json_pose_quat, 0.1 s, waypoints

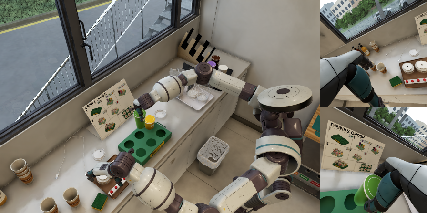R 881 -52 275, -2 -1 -100, 58 -82 0, 74, tips 22 9 153, 30 103 154, 5 102 154. L 842 539 420, -1 0 -100, -100 0 1, 119, tips 22 14 152, 30 -130 154, 6 -130 154. Base. Camera 431 1090 1579, 18 -68 -71, -96 -27 1
{"right": {"position": [0.881, -0.052, 0.275], "rotation": [0.001, 0.953, 0.303, -0.009], "gripper": 0.074, "thumb": [0.022, 0.009, 0.153], "index": [0.030, 0.103, 0.154], "middle": [0.005, 0.102, 0.154]}, "left": {"position": [0.842, 0.539, 0.420], "rotation": [0.002, 0.706, -0.708, -0.001], "gripper": 0.119, "thumb": [0.022, 0.014, 0.152], "index": [0.030, -0.130, 0.154], "middle": [0.006, -0.130, 0.154]}, "base": [0.000, 0.000, 0.000]}

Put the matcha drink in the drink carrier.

{"right": {"position": [0.888, -0.042, 0.233], "rotation": [0.002, 0.963, 0.268, 0.000], "gripper": 0.059, "thumb": [0.022, 0.025, 0.152], "index": [0.030, 0.092, 0.153], "middle": [0.006, 0.096, 0.153]}, "left": {"position": [0.841, 0.538, 0.421], "rotation": [0.000, 0.707, -0.707, 0.000]}}
